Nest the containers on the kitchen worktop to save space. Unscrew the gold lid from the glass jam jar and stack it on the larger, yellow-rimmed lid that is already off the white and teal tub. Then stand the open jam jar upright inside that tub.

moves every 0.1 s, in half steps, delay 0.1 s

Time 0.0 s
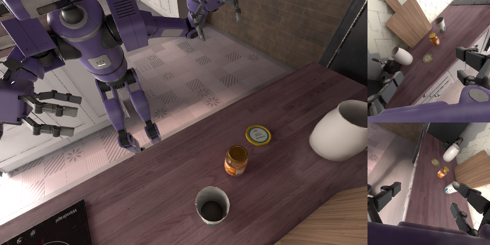C550 R421576336580558517539472413128e314600343 L527573423517557419405530501128e501608517

hold
R507504499 L501502493501502499500
R518512498501502499500 L504508482504506496500
R538524495504506496500 L509516462510512490500
R561538492507510493500 L511522440515518484500
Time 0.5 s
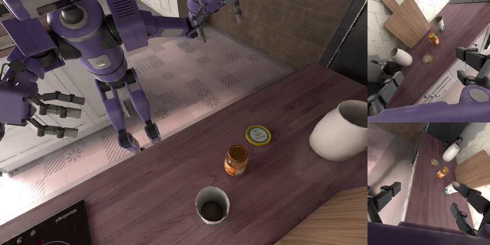C550 R423578336581557517538472412128e315600343 L528574420516558420406533505128e502607516

R576548491508512491500 L513528426520520483500
R582552491508514491500 L516530421521522481500
R585554491510514490500 L515530419521524479500
R585554491510514490500 L513530421521524479500
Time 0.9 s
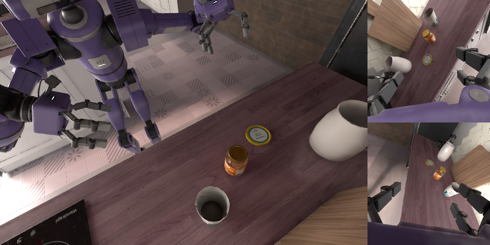C550 R441589334585551513528476407128e323608344 L531581403512568428414543527128e510598509

R585554491510514490500 L515530419520524480500
R586554489510514490500 L515532419520524480500
R586556489508516491500 L515530422520524480500
R585554491507516490500e560548525 L515528425517522480500
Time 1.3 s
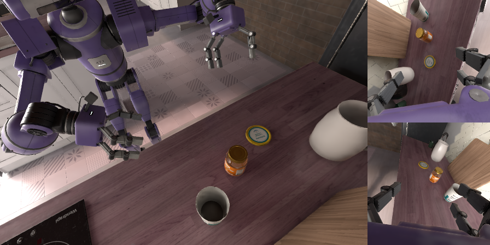C550 R460601331589544508517482403128e334618346 L534588385510578438428549549128e518583498

R585554491508514489500 L512522439514518483500
R585556491510514490500 L508514460510512490500
R583554489510516490500 L504506479506506494500
R585554491508516491500 L501502493500502497500
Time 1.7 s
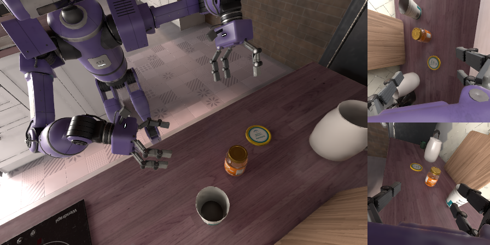C550 R479613329593537501506488401128e348627351 L536592373511583445440550563128e521569488

R586554489508514491500
R586554489510514490500
R582552491508516491500
R576548491508516491500
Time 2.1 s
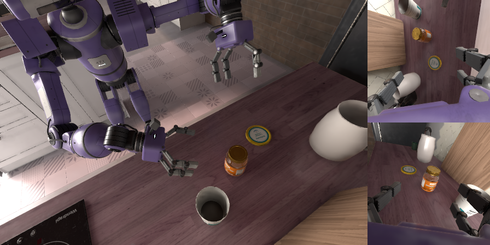C550 R498625327595531494495495400128e363632358 L536592373512583445441550563128e522568487

R561538492506512491500
R540528494504508496500
R520514494
R506504497
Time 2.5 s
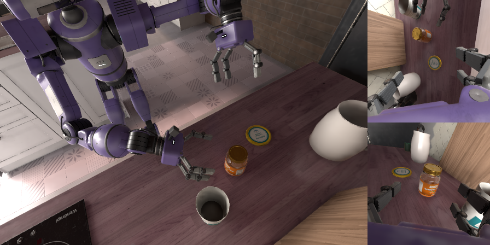C550 R510633326596527489488500401128e374634364 L536592373512582445441550563128e521568487

hold
R500500500
hold
Le501506496
Le504522490
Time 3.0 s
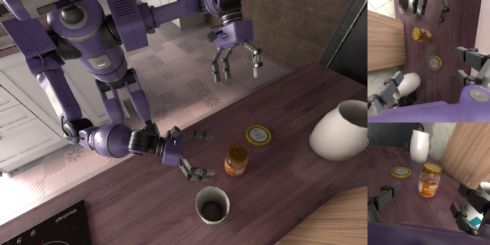C550 R510633326596527488488500401128e375634365 L536592373512582445441550563128e522568487

Le507540484
Re500498500 Le507550479
Le505554477
Le504556473
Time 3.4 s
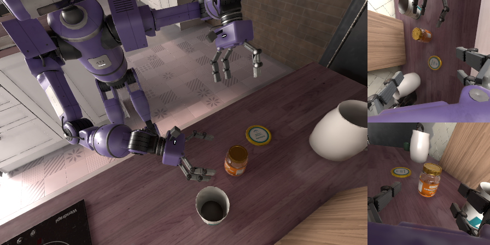C550 R510633326596527488488500401128e375634364 L536592373512583445441550563128e523576484

Le502558466
Le501556462
Le498558459
Le495560453
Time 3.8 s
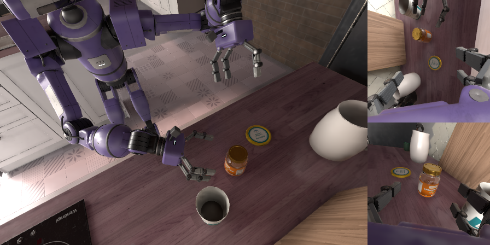C550 R510633326596527488488500401128e375634365 L536592373511582444441550563128e523589477

Le492558448
Le489556445
Le487552442
Le485548438
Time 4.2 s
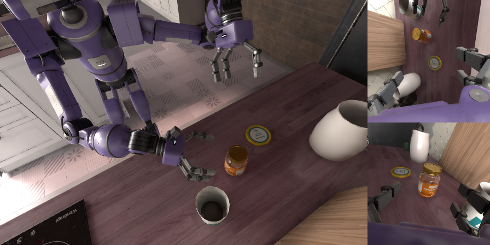C550 R510633325596527488488500401128e375634365 L536592373511582444441550563128e521602466

Le487536448
hold
hold
hold
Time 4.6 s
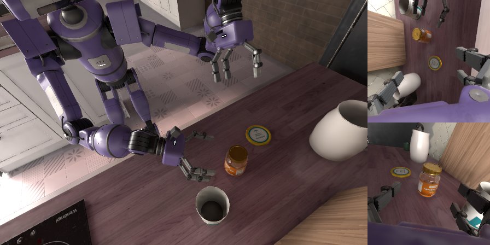C550 R510633325596527488488500401128e375634365 L536592373511582444441551563128e519610456

hold
hold
R513508498500500500474 L500500500503516489500e507482524
R527514495 L500500500505534477500e516458555
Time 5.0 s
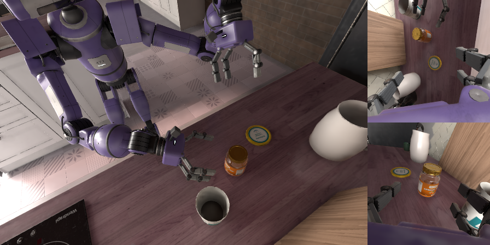C550 R511633325596527488488500401128e375634364 L536592373512582445442551564128e519609456

R544520495 L501500501508552466500e519436575
R557524494 L501500501508564457500e515428579
R555522492 L500498500505556463500
R547518492 L499500499505542474460e503476520
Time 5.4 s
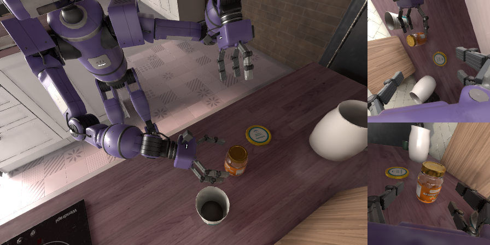C550 R521638324596527489488500401111e384629365 L536592373512583445488556582128e522597470

R537512494 L497502489505526486460
R528506497500502500460 L497504477507514496460
R517504497500502500460 L494508460513514498500
R506502497500500500465 L491512444520522497460
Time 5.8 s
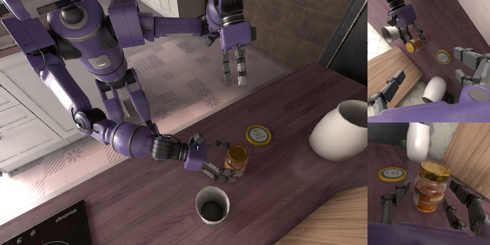C550 R528640323596527488488500401087e393623367 L536593369509585448509552585115e524591471

R500500497 L491516435523524497500e509440433
L492516436520524497500e503468417
L492518436520524497500e496494401
L492522431523526497500e487504387
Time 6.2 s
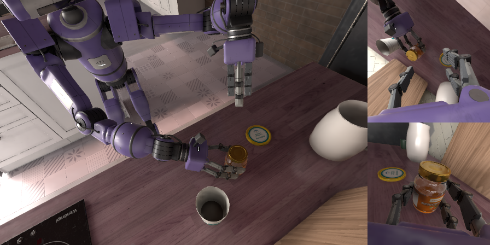C550 R529640323596527488488500401070e394623367 L534597356503592462526536590082e525579457

R500500500 L489526428523528497500e482498384
L488528427523528497500e476484393
L488530429523526494500e471476398
L491530429523526494500e461476394
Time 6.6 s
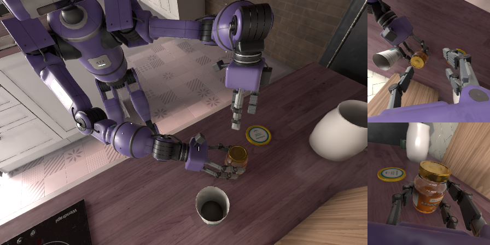C550 R529640323596527488488500401070e394623367 L532603340498598480545519587082e521578431

L491532432521526496500
L491532435521524496500
L492526451516518496500
L494516466510512496500
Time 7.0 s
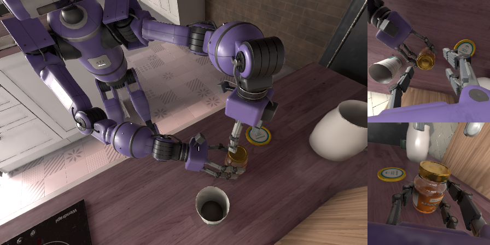C550 R529640323596527488488500401070e394623367 L530609326498600497562503579082e511573407

L498508484
R501500501
L500502500
hold
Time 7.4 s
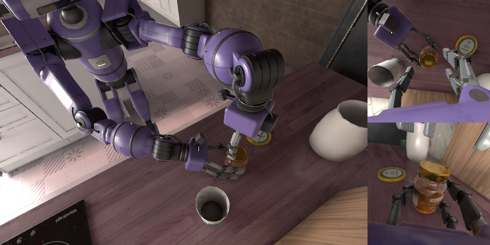C550 R529640323596527488488500401070e394622367 L530611323500600500565500576082e505572400

hold
R500500500 L500510500
L500524497
L500536497
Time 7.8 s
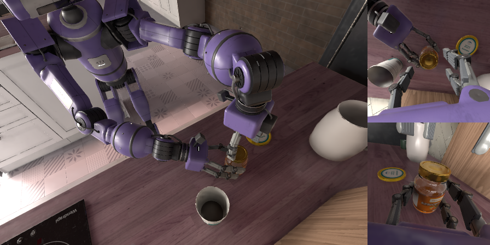C550 R529640323596527488488500401070e394622367 L530613323500600500565500576082e506572401

L500540497
L500538500
L500530500
L500516500
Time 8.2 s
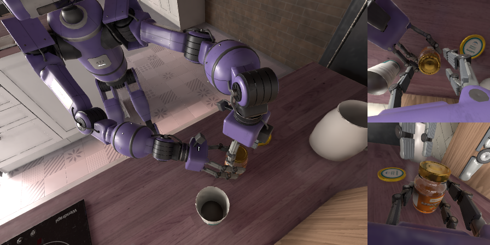C550 R529640323596527488488500401070e394622367 L530621322500600500565500576082e506576401

hold
L500500500
L500500500500500500462
hold
hold
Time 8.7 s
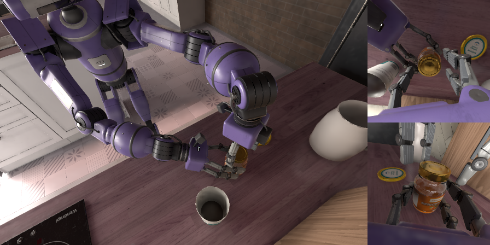C550 R529640323596527488488500401070e394622367 L530622322500600500565500576082e506577402

hold
hold
hold
hold
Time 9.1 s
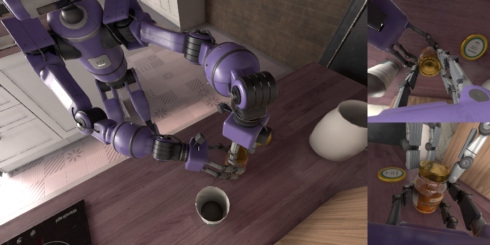C550 R529640323596527488488500401070e394622367 L530622322500600500565500576054e506577401

hold
L500500500500494500500
L501500499500476500500
L501500499500454500500
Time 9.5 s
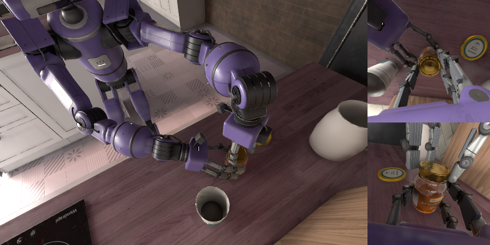C550 R529640323596527489488500401070e394622367 L530622322500600500561500579054e506577402

L501500499500434500500
L503500500500416500500
L503500500500402500500
L503500500500396500500
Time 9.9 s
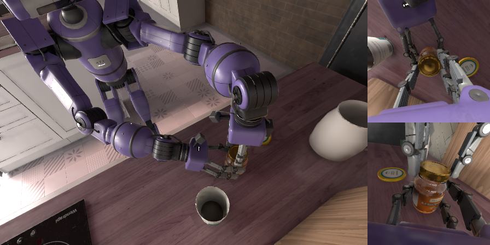C550 R529640323596527488488500401070e394622367 L530622322500600500510500600054e506578401

L503500500500394500500e496512496
L503502500500394500500
L501502501500394500500
L501502501500392500500
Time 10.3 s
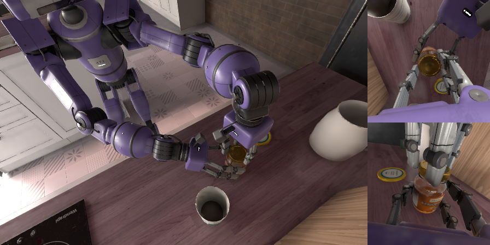C550 R529640323596527488488500401070e394622367 L531622322500600500434500575054e505579400

L501502501500392500500
L501502501500394500500
L501502501500394500500
L500502503500394500500e497514500
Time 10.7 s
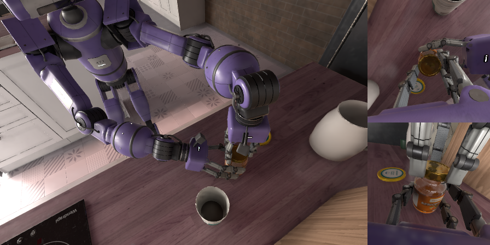C550 R529640323596527488488500401070e394622367 L531622323500600500400500502054e505581400

L500504503500392500500
L499504501500392500500
L499504501500394500500
L500504500500394500500
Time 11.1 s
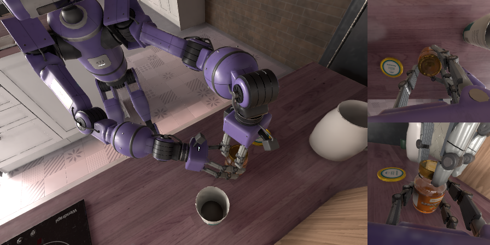C550 R529640323596527488488500401070e394622367 L530622323500600500432500427054e504583400

L500504500500392500500
L500504500500392500500
L500504500500394500500
L499504499500394500500e503498503
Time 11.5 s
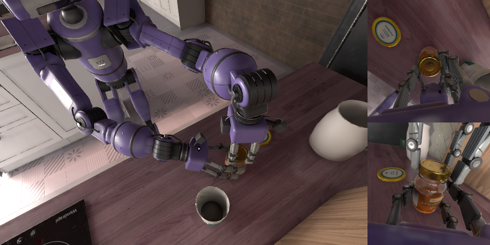C550 R529640323596527488488500401070e394622367 L530622323500600500508500400054e504584399

L499506499500394500500
L499506499500398500500
L499506499500410500500
L500506500500426500500
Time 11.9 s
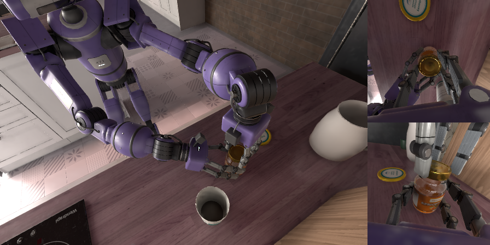C550 R529640323596527488488500401070e394622367 L530621323500600500576500436054e504585399

L500506500500448500500
L501504499500468500500
L501500499
L500494500
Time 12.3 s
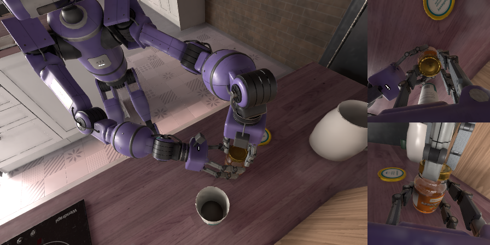C550 R529640323596527488488500401070e394622367 L529621323500600500594500466054e503586399

L500488500500500500500
L500488500
hold
hold
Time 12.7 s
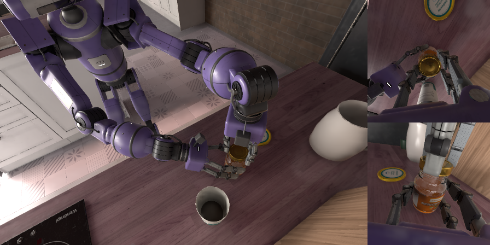C550 R529640323596527488488500401070e394622367 L529620323500600500594500466054e503584399

R500500500500500500533 L500486500500500500508
L501470501
L509462508500506500500
L517466520500516500500
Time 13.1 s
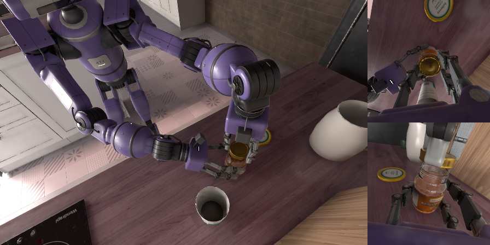C550 R529640323596527488488500401077e394622367 L530615323500600500594500466054e503583398

L530480535500526500500e530480535
L542494546500532500500e540478550
L547502552501534501500e537480556
R499500501 L546506550500536500500e537480553
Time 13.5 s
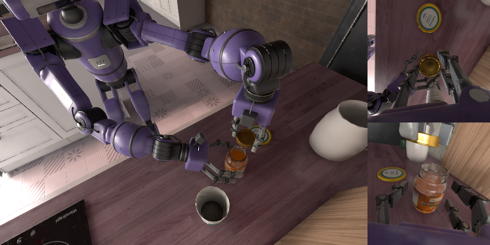C550 R529640323596527488488500401103e394622367 L537612332500600500585500447055e509578405

R486496503 L542510549500536500500e533484555
R469488503 L540512548500536500500
R444480506 L539520543500536500500
R419474508e421550490 L534530539500534500500
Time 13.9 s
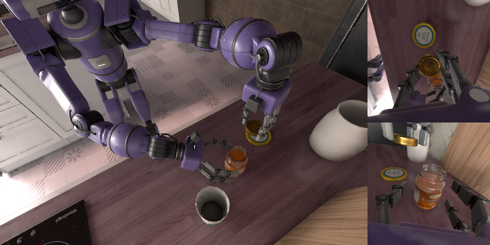C550 R524638324596527488488500401103e390625366 L547614342500600500566500425055e516575417

R409464501 L530536532500534500500
R409454493 L529544531500536500500
R414450483 L526552528500536500500
R425454477 L523556525500536500500
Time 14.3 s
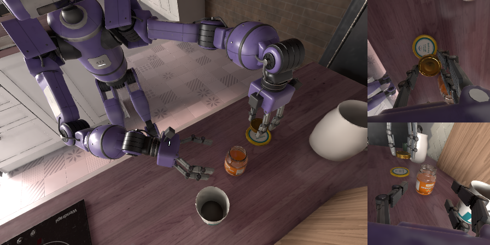C550 R504629323595527487487500401103e372634363 L554623350500600500543500410055e519578424

R446464481 L520556522500534500500
R467478488 L519554521500530500500
R486488495 L513544515500522500500
L510532510500514500500
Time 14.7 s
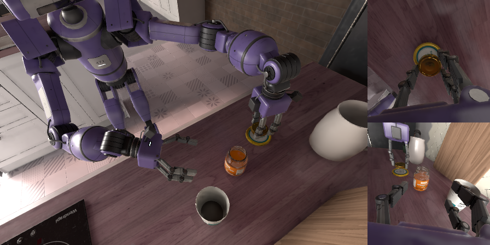C550 R493623319596527488487500401103e362634359 L558636355500600500519500402055e521582429

L506526506500508500500
R500500500 L503524503500504500500
L501522501
L500520500
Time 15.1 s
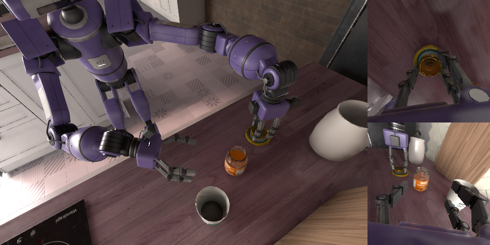C550 R493622319596527488488500401103e361634359 L559641356499600500514500401055e521584431

L500512500
hold
hold
L500502500500500500523
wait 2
